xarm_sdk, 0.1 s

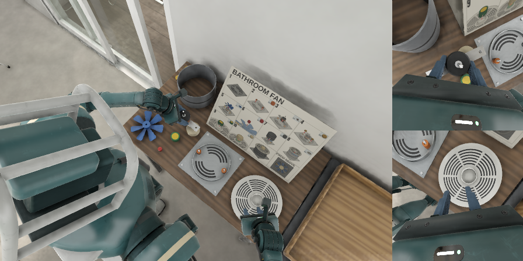R 333 -293 85, 28 37 -89, 79 -62 0, 37. L 409 153 90, 38 -23 -89, -53 -85 0, 51. Base. Camera 155 -243 1051, 24 30 -92, 73 -68 -4
right.set_servo_cartesian([333.4, -292.8, 85.4, -179.7, -27.7, 51.9])
right.set_gripper_position(283)
left.set_servo_cartesian([409.1, 152.7, 89.7, -179.9, -26.5, -31.8])
left.set_gripper_position(396)
base.move(0.0, 0.0, 0.0)

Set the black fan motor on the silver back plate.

right.set_servo_cartesian([332.9, -292.8, 85.6, -179.7, -27.8, 51.9])
left.set_servo_cartesian([398.4, 99.6, 94.7, -180.6, -26.9, -31.0])
left.set_gripper_position(322)
base.move(0.0, -0.2, 0.0)
